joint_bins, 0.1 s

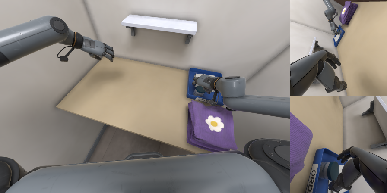R joints 51 113 -89 134 5 -28 54, 490 -379 75, 30 -45 -84, 83 56 0, 73, tips 17 2 124, 28 91 125, 6 91 125, -13 40 67. L joints 71 79 -62 104 121 -47 -76, 632 185 206, 52 -10 -85, 13 99 -3, 52, tips 17 -12 124, 27 -81 124, 6 -81 124, -16 -81 121. Torso joints 593. Base. Head -4 55. Camera 122 -5 537, 57 -4 -82, -7 -100 0

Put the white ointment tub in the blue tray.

131 133 133 133 146 127 116 193 128 128 128 128 128 128 128 128 128 128 128 128 128 128 128 128 128 128 128 140 128 128 128 128 128 128 128 128 128 128 128 128 128 128 128 128 128 128
